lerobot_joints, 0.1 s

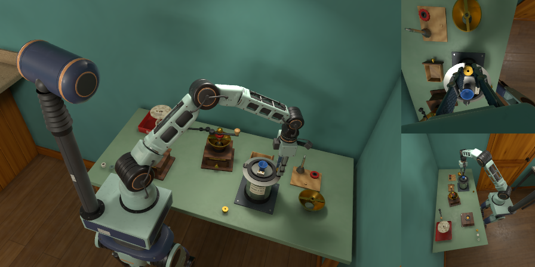R joints 35 47 -31 76 25 64 3, 380 -478 213, 1 1 -100, -95 -30 -1, 24. Torso joints 416. Base. Camera -604 -461 1274, 69 24 -68, 33 -94 1
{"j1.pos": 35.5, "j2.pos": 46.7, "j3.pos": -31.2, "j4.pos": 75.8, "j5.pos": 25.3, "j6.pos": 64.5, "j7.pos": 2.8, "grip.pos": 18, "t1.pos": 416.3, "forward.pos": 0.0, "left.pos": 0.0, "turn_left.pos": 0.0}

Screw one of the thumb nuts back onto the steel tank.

{"j1.pos": 31.6, "j2.pos": 48.6, "j3.pos": -38.4, "j4.pos": 75.9, "j5.pos": 30.7, "j6.pos": 66.1, "j7.pos": 27.0, "grip.pos": 13, "t1.pos": 415.8, "forward.pos": -0.1, "left.pos": -0.1, "turn_left.pos": 0.0}
